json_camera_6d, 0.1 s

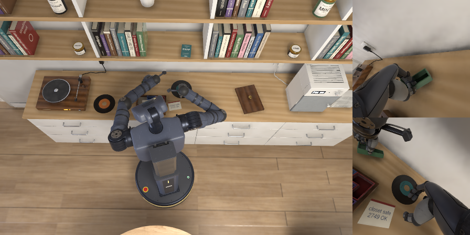R 37 -181 1973, 0 48 88, 2 -88 48, 40, tips 15 19 124, 23 75 125, 7 74 126, -10 40 66, -22 39 59. L -211 -278 2103, 0 42 91, 66 68 -32, 0, tips 15 -41 124, 23 -54 125, 6 -54 125, -10 -40 62, -21 -39 56. Base. Camera 1829, 0 -42 -91
{"right": {"position": [0.037, -0.181, 1.973], "rotation": [-1.000, -0.023, 0.008, 0.024, -0.877, 0.479], "gripper": 0.040, "thumb": [0.015, 0.019, 0.124], "index": [0.023, 0.075, 0.125], "middle": [0.007, 0.074, 0.126], "ring": [-0.010, 0.040, 0.066], "little": [-0.022, 0.039, 0.059]}, "left": {"position": [-0.211, -0.278, 2.103], "rotation": [0.753, -0.596, 0.278, 0.658, 0.684, -0.316], "gripper": 0.000, "thumb": [0.015, -0.041, 0.124], "index": [0.023, -0.054, 0.125], "middle": [0.006, -0.054, 0.125], "ring": [-0.010, -0.040, 0.062], "little": [-0.021, -0.039, 0.056]}, "base": [0.000, 0.000, 0.000]}

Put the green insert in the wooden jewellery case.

{"right": {"position": [0.037, -0.181, 1.973], "rotation": [-1.000, -0.023, 0.008, 0.024, -0.878, 0.479], "gripper": 0.041, "thumb": [0.015, 0.019, 0.124], "index": [0.023, 0.074, 0.126], "middle": [0.007, 0.074, 0.126], "ring": [-0.010, 0.040, 0.066], "little": [-0.021, 0.039, 0.059]}, "left": {"position": [-0.212, -0.293, 2.072], "rotation": [0.753, -0.596, 0.279, 0.658, 0.683, -0.316], "gripper": 0.000, "thumb": [0.017, -0.055, 0.118], "index": [0.022, -0.045, 0.122], "middle": [0.006, -0.047, 0.122], "ring": [-0.010, -0.040, 0.059], "little": [-0.020, -0.040, 0.054]}, "base": [0.000, 0.000, 0.000]}
